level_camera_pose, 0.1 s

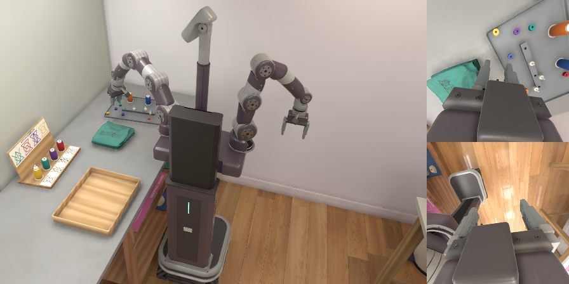R 474 1036 1381, 0 100 0, 97 0 -24, 94. L -515 1179 1797, -21 96 21, 72 1 69, 34. Base. Camera 1316, 4 63 78, 100 -7 0
R618759595500600500597500476094 L371795699479596521572501569034 B500500500

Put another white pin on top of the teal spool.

L380796710482596523579500562034
